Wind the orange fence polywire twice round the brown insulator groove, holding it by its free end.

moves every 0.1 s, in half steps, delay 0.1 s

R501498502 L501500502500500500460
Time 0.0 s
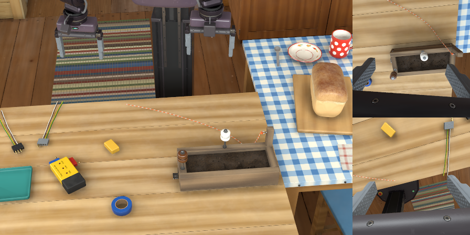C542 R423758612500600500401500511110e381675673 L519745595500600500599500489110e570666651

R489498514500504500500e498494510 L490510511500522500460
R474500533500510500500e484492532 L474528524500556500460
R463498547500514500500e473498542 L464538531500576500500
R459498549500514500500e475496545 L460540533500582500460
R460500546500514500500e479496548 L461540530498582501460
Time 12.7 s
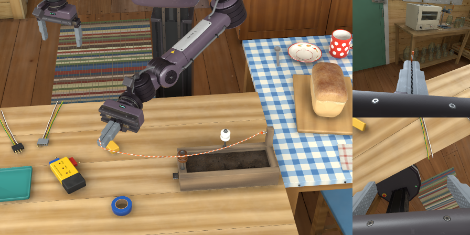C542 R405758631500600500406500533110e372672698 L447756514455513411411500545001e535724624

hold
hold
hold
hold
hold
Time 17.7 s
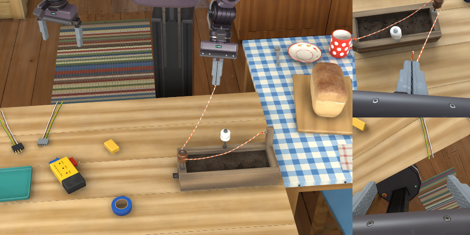C542 R405758631500600500406500533110e372672697 L527778598492584446401500514001e602711654

L579502433494478501500
L570502424491482500500
L563500419491484500500
L551500413488486499500
L542500407487490500500
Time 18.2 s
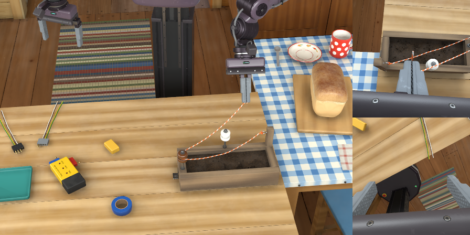C542 R405758631500600500406500533110e372672697 L548779577503580440400500495001e607714661

L531500403484494499500
L520498399479498499500
L509500398479500499500
L497498397479502497500
L483498400477504498500e460510455
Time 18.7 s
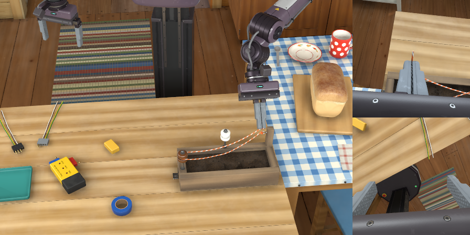C542 R405758631500600500406500533110e372672697 L555779546507568427400500491001e601717652

L471500403475506499500e459510451
L461498406470508499500e455516453
L450498411466510499500e453520454
L439498416462512500500
L430498423463512502500
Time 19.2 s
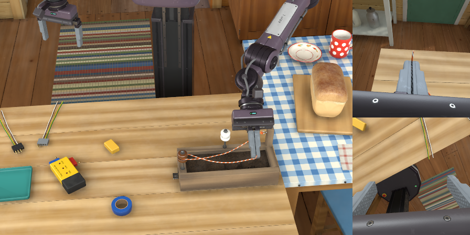C542 R405758631500600500406500533110e372672697 L547780521503548412400500497001e592720642

L425500432465512501500
L420500441470512501500
L411500450480512501500
L401498457491514500500
L393500467496516502500
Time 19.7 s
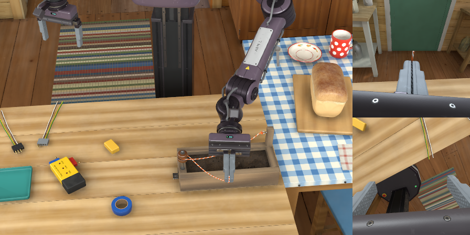C542 R405758631500600500406500533110e372672697 L526781503493525404400501508001e572730630

L391500477496516502500
L391498490498514501500
L387494501499514503500
L390492515498516501500
L395494526500516500500
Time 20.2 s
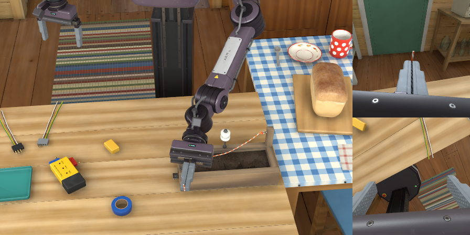C542 R405758631500600500406500533110e372672698 L493781498478523405403500523001e546735625

L401498534500516500500
L403506542500516500500
L407510551503514501500e465500501
L413508560503514501500
L423504570502514499500
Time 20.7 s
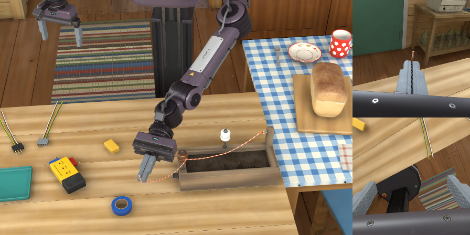C542 R405758631500600500406500533110e372672698 L469782508466524409406500535001e539735625

L435504573502514499500
L467498547
L494498516500502500500
L501498502
hold
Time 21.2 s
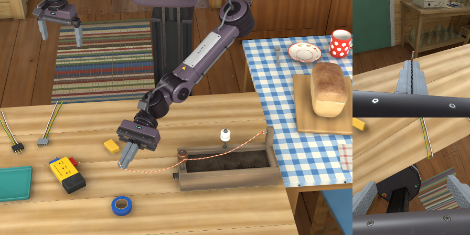C542 R405758631500600500406500533110e372672697 L457783519459526412409500542001e541733625

hold
hold
hold
hold
hold
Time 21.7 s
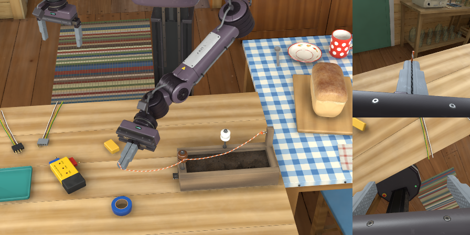C542 R405758631500600500406500533110e372672697 L457783519459526412409500542001e541733625

L500498509
L482498542502506499500
L463496576504510498500
L464498591511510495500
L474502593518510491500
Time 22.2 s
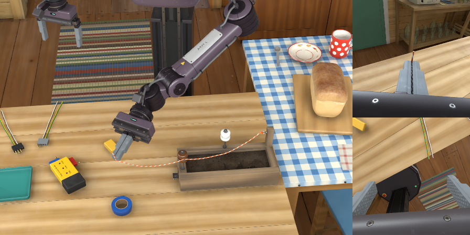C542 R405758631500600500406500533110e372672697 L450783533455530416412500548001e546731624

L486502596524510486500e525472497
L495504600527510482500
L507502601529508482500
L517504600529508482500
L532504598525506483500
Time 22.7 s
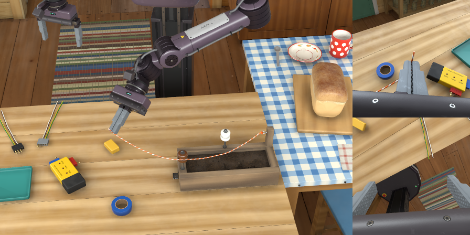C542 R405758631500600500406500533110e372672697 L449784560454556431417500555001e555725624

L544506596522504485500
L555504591520500486500
L567504583519498489500e540488510
L578506574517496490500e545486514
L585506566514492489500
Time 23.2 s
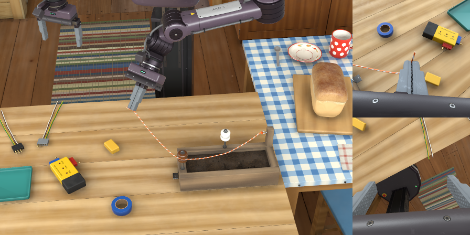C542 R405758631500600500406500533110e372672697 L465786584461572443417500556001e567722627

L592506553515488490500
L599506543514486491500
L603504530511482495500
L607504519507480497500
L607504506505476497500
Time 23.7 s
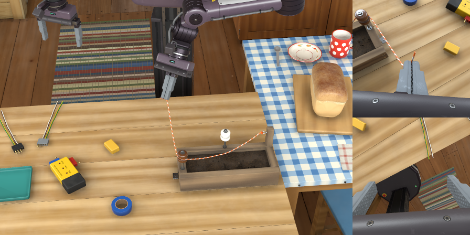C542 R405758631500600500406500533110e372672697 L488787595472580446411499545001e580720633

L607504493504474498500e560494546
L606504480502474499500e558492547
Re504498494 L602504468499472498500e549496545
L595502457497472499500e536498538
L588502447497474499500
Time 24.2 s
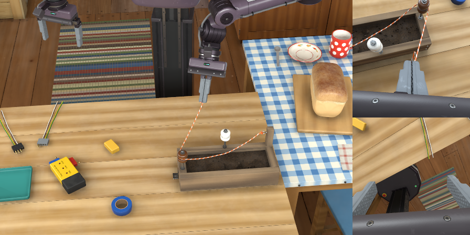C542 R405757631500600500406500533110e372672697 L520788588488580442402500519001e599719649

L580504437496478500500
L571500426492482502500
L561502419487484502500
L550502411485488501500
L536500405482492500500
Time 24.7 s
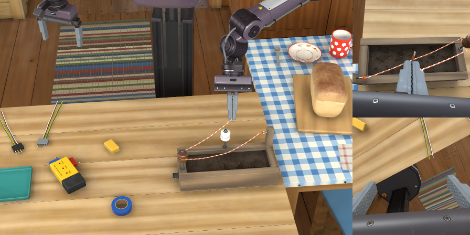C542 R405758631500600500406500533110e372672697 L537789569498576435400499503001e602720654

L521500401480496501500
L505502400480498501500e470508466
L490500401478500500500e462510458
L475498403473504500500e458516458
L463502409470506501500e453522458
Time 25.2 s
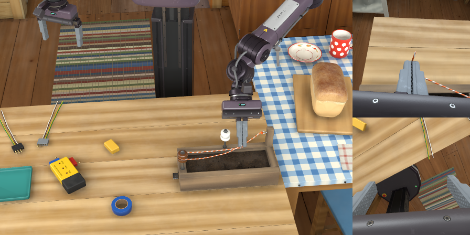C542 R405758631500600500406500533110e372672697 L540790538500560420400500501000e595724645

L448500414468508502500e442526454
L436500422465510501500
L424498430465512501500
L415498443470514503500
L405498455481514502500
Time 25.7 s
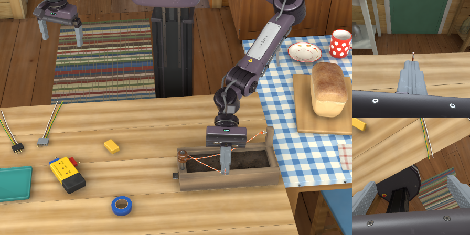C542 R405758631500600500406500533110e372672697 L525790517492537407400500509000e581730635

L398498467490516503500
L392498483496516502500
L391496495498516501500
L392496510498516501500
L395498526498516501500
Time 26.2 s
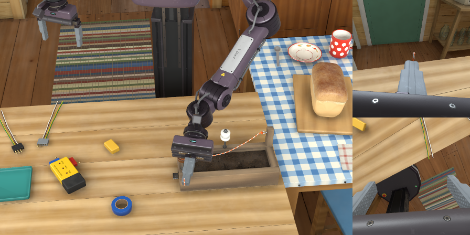C542 R405758631500600500406500533110e372672698 L497790510478530407403500523000e561736628

L403498542500516500500e461500492
L411498554500516500500e472494493
L420496565500516500500
L431498578504514498500
L447498583512512497500
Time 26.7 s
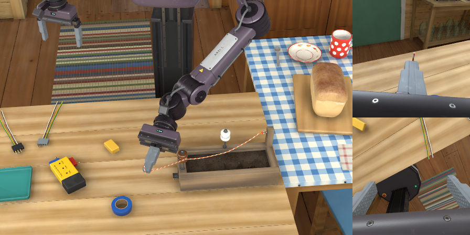C542 R405758631500600500406500533110e372672698 L470790526464531412408500538000e554734626

L460500588519512493500
L473510586520512490500
L484526581518510491500
L490548562509506496500
L495564540500504500500
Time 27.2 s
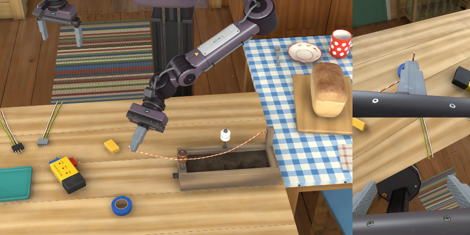C542 R405758632500600500406500533110e372672697 L462794547459546421411500546000e559732627

L500568527496502502500
L505566520496500502500
L508564516500500500500
L510550511502500499500
L507522505502500499500
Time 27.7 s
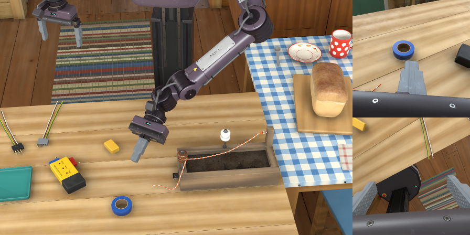C542 R405758631500600500406500533110e372672697 L462813552458545421412500547000e556741628

hold
L501496502
hold
L504498503500500500540
L510484515500500500540
L517466532500500500540
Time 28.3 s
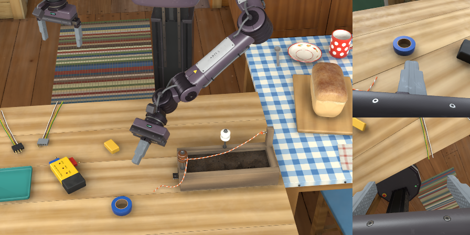C542 R405758631500600500406500533110e372672697 L463815553458546422412500547000e556742628

L524446540500500500540
L525432543500500500540
L524422540498500501540
L522416536
L521412534
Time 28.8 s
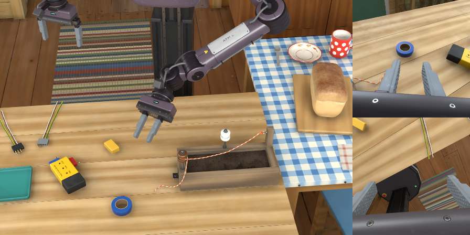C542 R405758631500600500406500533110e372672697 L469795565458545421412500547045e572732631

L519410535
L519410535
L521412534e534472515
L515438526e520478508
L507472510
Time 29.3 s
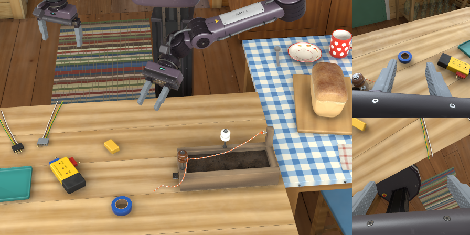C542 R405758631500600500406500533110e372672697 L474774573458545421412500547045e581726634

hold
hold
hold
hold
hold
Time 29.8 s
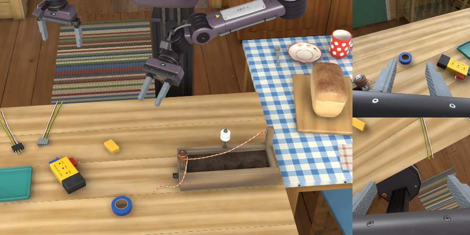C542 R405758631500600500406500533110e372672697 L474772574458545421412500547045e582724635

L500498504
hold
hold
hold
hold
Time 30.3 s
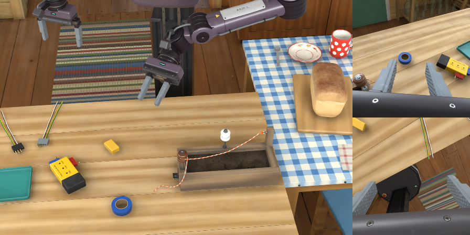C542 R405758631500600500406500533110e372672697 L474772574458545421412500547045e582724635

hold
hold
hold
hold
hold
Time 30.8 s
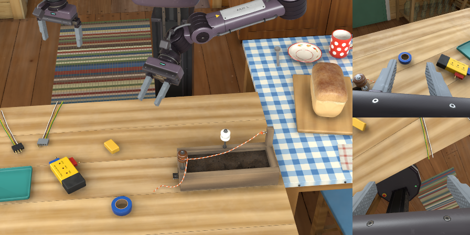C542 R405758631500600500406500533110e372672697 L474772574458545421412500547045e582724635

done
